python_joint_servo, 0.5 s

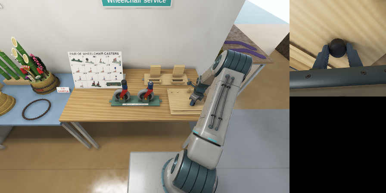R joints 28 57 6 92 -10 32 121, 569 -221 20, 0 0 -100, 68 -73 0, 36. Torso joints 601. Base. Head 0 51. Camera 0 150 798, 63 0 -78, 0 -100 0
arm.servo_j([0.487, 0.989, 0.112, 1.601, -0.176, 0.559, 2.111])
arm.gripper.move(0.036)
torso.move(0.601)
base.move(0.000, 0.000, 0.000)
head.move(0.000, 0.890)

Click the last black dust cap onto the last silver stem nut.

arm.servo_j([0.440, 0.849, 0.139, 1.673, -0.175, 0.630, 2.178])
arm.gripper.move(0.000)
